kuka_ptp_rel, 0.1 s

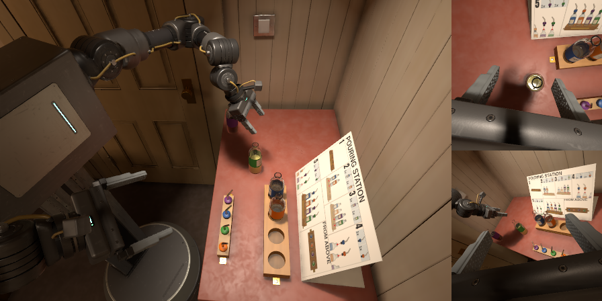R joints 76 30 -51 139 -65 -24 -42, 444 7 515, 37 84 -40, 81 -50 -31, 110. L joints 2 76 -3 127 -76 -37 -56, 422 512 264, 50 15 -85, 11 -99 -10, 79. Torso joints 918. Base. Camera 709 -110 944, -37 52 -77, 87 49 -8

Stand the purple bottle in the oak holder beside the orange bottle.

R: PTP_REL {A1 0.04, A2 0.01, A3 -0.02, A4 0.14, A5 -0.03, A6 -0.06, A7 0.14}
L: PTP_REL {A1 -5.67, A2 6.64, A3 -0.49, A4 0.34, A5 7.72, A6 2.45, A7 0.47}
